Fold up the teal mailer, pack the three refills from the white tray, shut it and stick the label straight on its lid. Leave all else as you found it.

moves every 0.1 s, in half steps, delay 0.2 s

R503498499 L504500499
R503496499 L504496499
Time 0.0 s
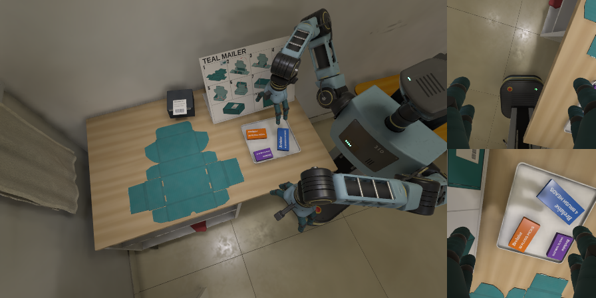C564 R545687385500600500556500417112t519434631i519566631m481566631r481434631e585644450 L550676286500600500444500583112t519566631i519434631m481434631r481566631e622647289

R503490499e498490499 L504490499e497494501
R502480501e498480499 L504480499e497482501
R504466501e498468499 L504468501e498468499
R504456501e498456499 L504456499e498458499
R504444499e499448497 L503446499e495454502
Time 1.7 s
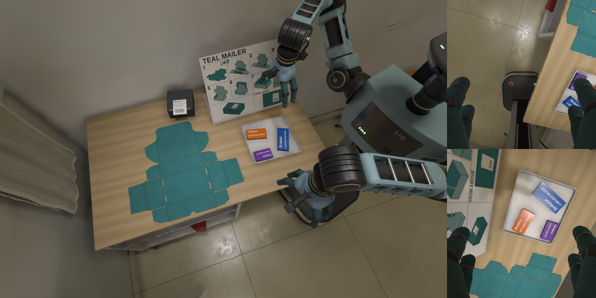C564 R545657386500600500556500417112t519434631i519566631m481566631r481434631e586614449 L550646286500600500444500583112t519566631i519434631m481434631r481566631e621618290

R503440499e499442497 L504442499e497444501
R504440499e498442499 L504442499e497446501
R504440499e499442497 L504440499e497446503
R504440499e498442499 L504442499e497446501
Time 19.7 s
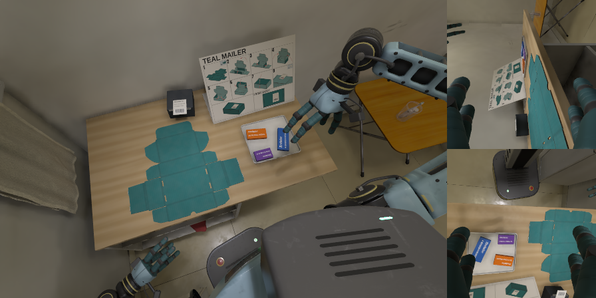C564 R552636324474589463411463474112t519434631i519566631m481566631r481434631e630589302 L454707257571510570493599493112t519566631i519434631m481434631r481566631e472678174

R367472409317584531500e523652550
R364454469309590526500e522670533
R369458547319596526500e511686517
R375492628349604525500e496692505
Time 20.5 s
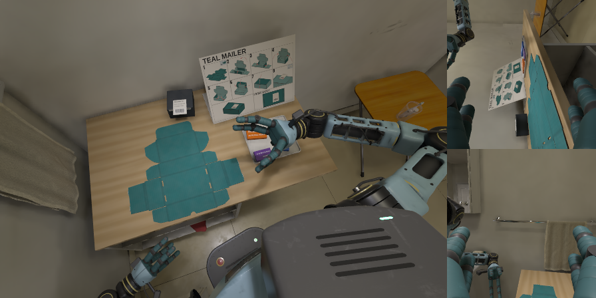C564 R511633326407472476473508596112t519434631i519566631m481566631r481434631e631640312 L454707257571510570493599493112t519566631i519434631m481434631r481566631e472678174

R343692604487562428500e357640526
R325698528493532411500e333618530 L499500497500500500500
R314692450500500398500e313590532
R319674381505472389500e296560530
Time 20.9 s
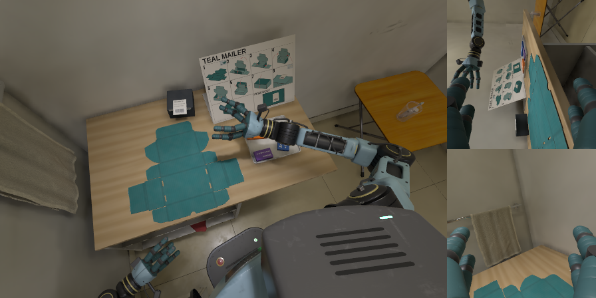C564 R489659354403495525523521595112t519434631i519566631m481566631r481434631e611663316 L454707257571510570493599493112t519566631i519434631m481434631r481566631e472678174

R338652339506452387500e287528527
R371628330497450387500e285498520
R407604355478472388500e286472512
R443580404456514396500e301452500
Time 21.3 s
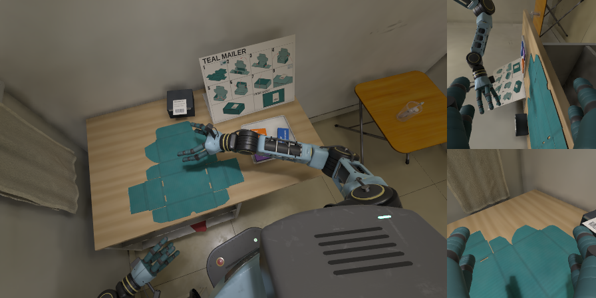C564 R458691334417555511517506598112t519434631i519566631m481566631r481434631e579671320 L453707257571510570493599493112t519566631i519434631m481434631r481566631e472678174

R472554452446558407500e329442491
R495534485449586421500e362440483
R508518501458598432500e388444480
R515506505469598444500e411452477
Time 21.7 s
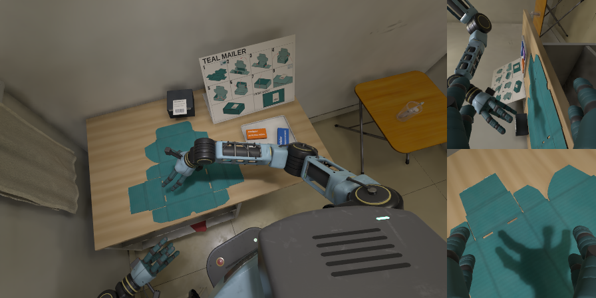C564 R451703323453588501533517593112t519434631i519566631m481566631r481434631e551663320 L453707257571510570493599493112t519566631i519434631m481434631r481566631e472678174

R518498504479590452500e425456478
R517494500487580459500e440460479
R518492498491568465500e450464480
R517490495495554473500e462472482
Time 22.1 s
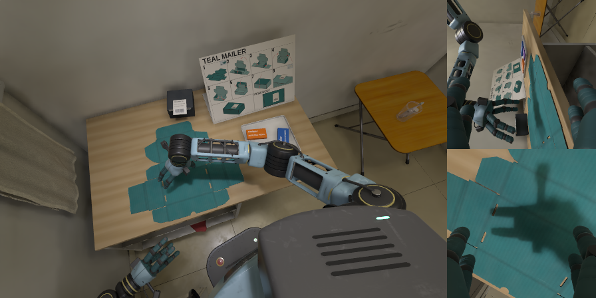C564 R454704324483599501579514559112t519434631i519566631m481566631r481434631e538656317 L453707257571510570493599493112t519566631i519434631m481434631r481566631e472678174

R515492495497540480500e471478486
R510492497498526487500
hold
hold
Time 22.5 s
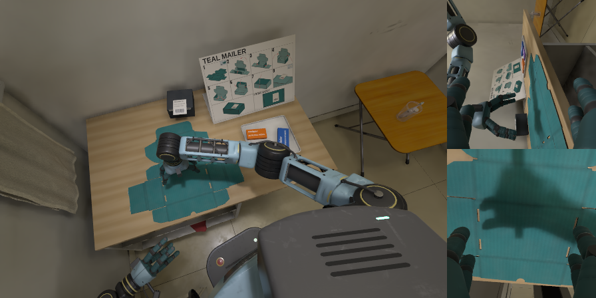C564 R456703323499600500595501532112t519434631i519566631m481566631r481434631e533652314 L453707257571510570493599493112t519566631i519434631m481434631r481566631e472678174

hold
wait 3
R505498498
hold
hold
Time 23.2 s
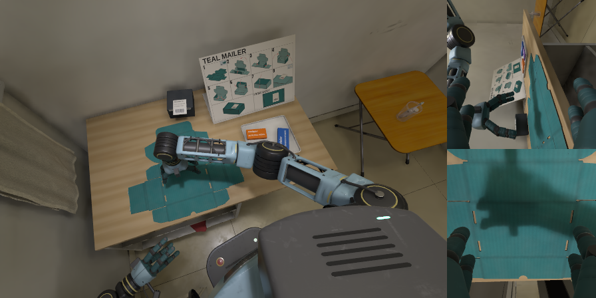C564 R456703323500600500596500529112t519434631i519566631m481566631r481434631e532652314 L453707257571510570493599493112t519566631i519434631m481434631r481566631e472678174

hold
hold
R504528499 L503526499t500489500i500511500m500511500r500489500
R504556499500502500500 L504556499t500488500i500512500m500512500r500488500
R504580499 L504580499t500489500i500511500m500511500r500489500
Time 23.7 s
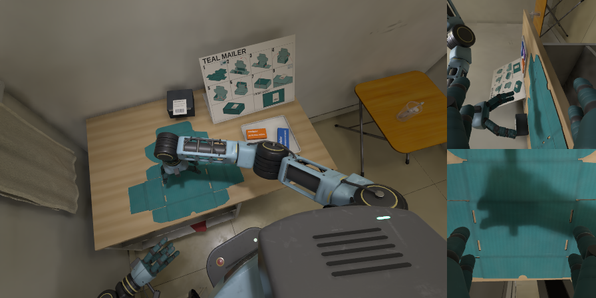C564 R457703323500600500596500529112t519434631i519566631m481566631r481434631e533652314 L453707257571510570493599493112t519566631i519434631m481434631r481566631e472678174

R503584499502502501500 L504584499t500489499i500510499m500510499r500490499
R503562499 L504562499t500489500i500511500m500511500r500489500
Lt500489500i500511500m500511500r500489500
R504512499 Lt500488500i500512500m500512500r500488500
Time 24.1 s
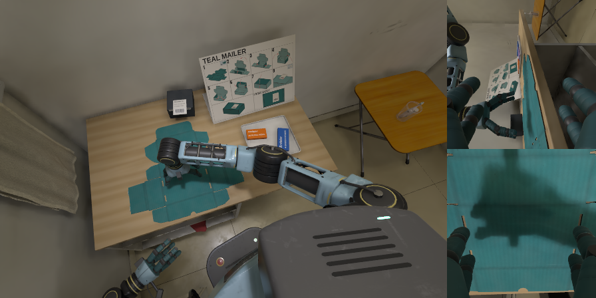C564 R457715323501600500596500528112t519434631i519566631m481566631r481434631e532656311 L453718257571509570493600493086t519550631i519448631m481448631r481552631e471681179

Lt500488500i500511500m500511500r500489500
Lt500488500i500511500m500511500r500489500
Lt500488500i500512500m500512500r500488500
Lt500493500i500512500m500512500r500488500
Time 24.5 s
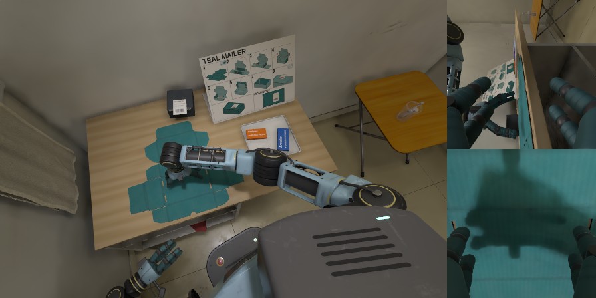C564 R457718323500600500596500528112t519434631i519566631m481566631r481434631e532656310 L454721257571510570493599493058t519536631i519461631m481461631r481539631e470681179

Lt500495500i500510500m500510500r500490500
Lt500496500i500505500m500505500r500495500
Lt500496499i500505499m500505499r500495499
Lt500489497i500515496m500515496r500485496
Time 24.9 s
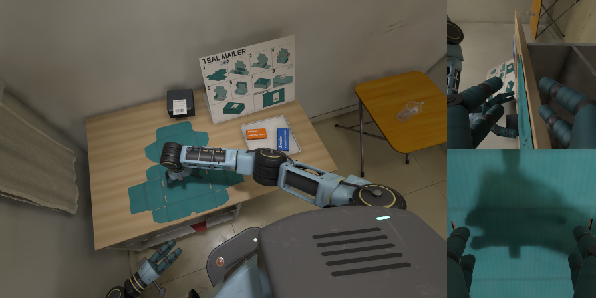C564 R457718323500600500596500528112t519434631i519566631m481566631r481434631e532656310 L454721257571510570493599493037t519527631i519473631m481473631r481527631e470681179

Lt500499500i500501500m500501500r500498500
Lt500502501
hold
hold
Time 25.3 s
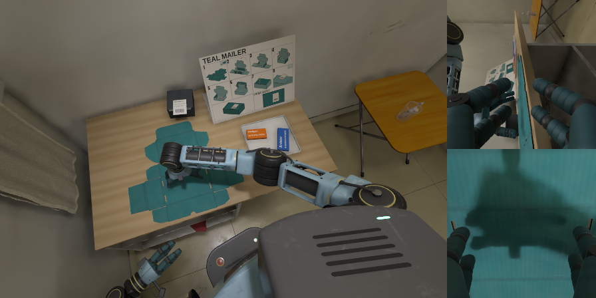C564 R457718323500600500596500528112t519434631i519566631m481566631r481434631e532656310 L454721257571510570493599493023t519520630i519481630m481481630r481519630e470681179

R504514499 L506504502i500499500m500499500r500502500
R504528499 L509512505
R507540498 L510516508
R507540498 L510518508
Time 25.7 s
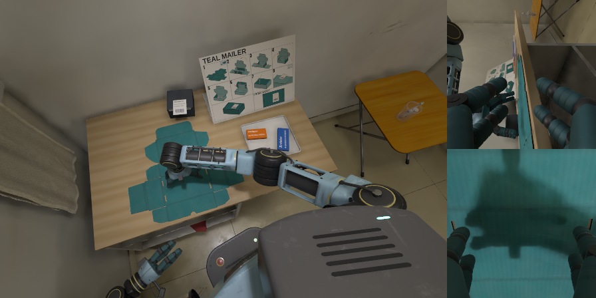C564 R457719323500600500596500528112t519434631i519566631m481566631r481434631e532657310 L454722257571510570493599493032t519524631i519476631m481476631r481523631e471681179

R507530498499498502500 L511516506
R507516492 L509512503
R514512477
R523510457498498499500
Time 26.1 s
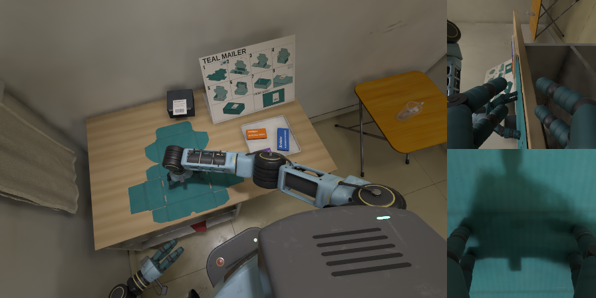C564 R457724323500600500596500529112t519434631i519567631m481566631r481434631e532658309 L455725258571510570493599493032t519524631i519476631m481476631r481524631e471682181

R534510446498496499500e540534512
R543510443498492499500
R553510451498488499500i500498501m500498501
R561510460498484499500r500502501 L502498501
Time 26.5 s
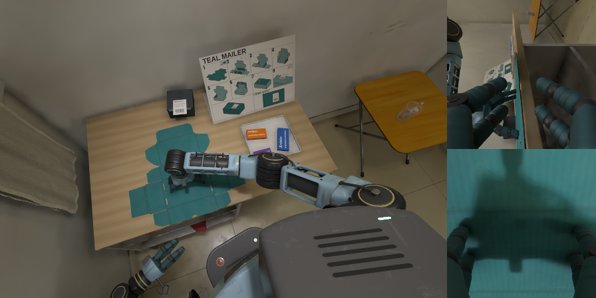C564 R460724317500600500595500530112t519433631i519567631m481567630r481433631e537662310 L456725258571510570493599493032t519524631i519476631m481476631r481524631e471682181

R569510471498480499500t499502501 L505500504
R573510479498478499500i500498501m500498501r500503501 L511500510
R577510485498478499500i500498501m500498501 L519502517
R575510486498478499500m500497501r500504502 L526502524
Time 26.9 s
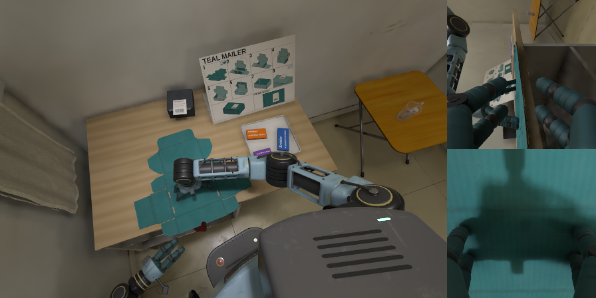C564 R469724311500600501592500539112t519433631i519567631m481567631r481432630e547667314 L456725258571510570493599493032t519524631i519476631m481476631r481524631e471682181

R563510490498480499500t500503501 L531502528
R549508494498486499500r500504502 L530502530
R531492496t500503501r500505502 L530502530
R518472498t500503501e514492515 L530504530
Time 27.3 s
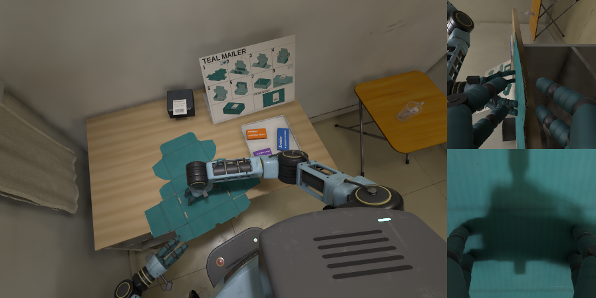C564 R479724309500600501587500549112t518433631i519566631m481566631r481432631e556669316 L459726262571510569493599493032t519524631i519476631m481476631r481524631e473683182

R512444502497500503500 L532504530
R508416507496500505500t500501500m500501500r500501500 L531504528
R511392512490502509500t500499499i500501499r500498499 L525502519
R512374519487504512500
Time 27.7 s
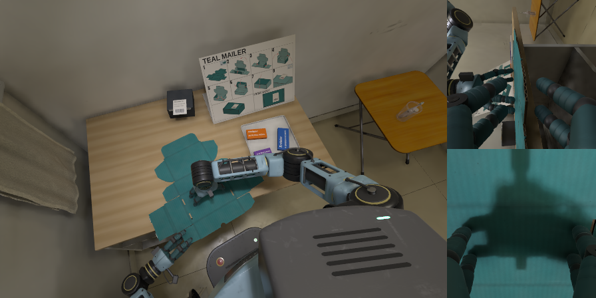C564 R481719309499600500586501551112t518436632i519565632m481564632r481436632e558668319 L464727267571510570493599493032t519524631i519476631m481476631r481524631e475684184

R515364524485506514500e520470533
R517366525484506516500t500499500e518468532
R515400518
R509442510494502506500
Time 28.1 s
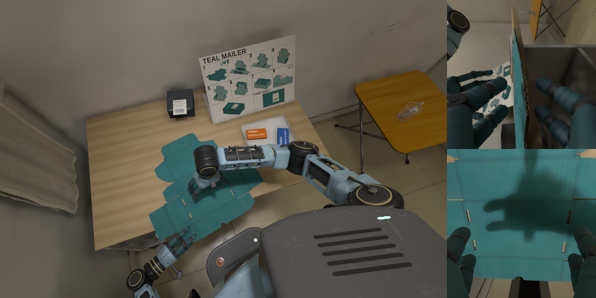C564 R483699312492599493587510548112t518435631i519566631m481566631r481435631e561664324 L466727269571510570493599493032t519524631i519476631m481476631r481524631e476684185

hold
hold
hold
hold
